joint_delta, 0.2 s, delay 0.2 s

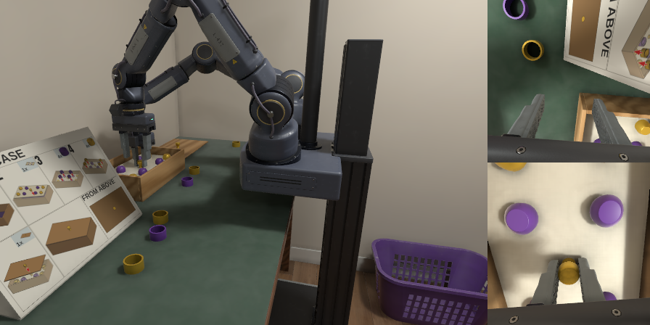R joints -14 76 9 56 -34 59 -54, 593 6 71, -1 0 -100, -100 -1 1, 23. L joints 6 32 6 105 -32 48 -67, 453 234 186, -1 0 -100, 100 1 -1, 58. Torso joints 584. Base. Camera -73 1022 464, 23 -92 -32, -97 -25 2

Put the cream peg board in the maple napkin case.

R501507499497499496500491 B500500500
